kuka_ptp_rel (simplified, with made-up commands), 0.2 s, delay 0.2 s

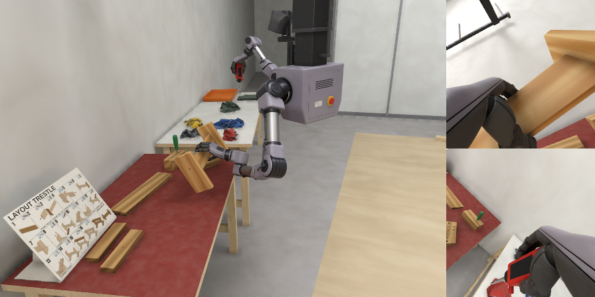R joints 86 -9 52 18 -100 -32, 718 -116 549, 14 -5 -99, 68 74 6, 31, tips -6 20 121, 22 63 123, 5 71 125, -14 78 122, -32 66 109. L joints -35 22 110 -97 -53 127, 361 420 198, 73 50 -47, -29 -39 -87, 70, tips 15 -5 124, 25 -91 126, 5 -88 125, -15 -91 121, -38 -95 107. Torso joints 494. Base. Camera -1022 1202 801, 78 -52 -34, -57 -82 -6

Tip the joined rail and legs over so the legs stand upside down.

R: PTP_REL {A1 -0.06, A2 -0.01, A3 0.10, A4 -0.01, A5 -0.05, A6 0.02}
R: GRIP(16.7)
L: PTP_REL {A1 -0.62, A2 0.95, A3 -7.60, A4 -6.57, A5 -9.45, A6 6.77}
L: GRIP(55.0)
L: SET_little({little_x 0.8, little_y 1.9, little_z 1.6})
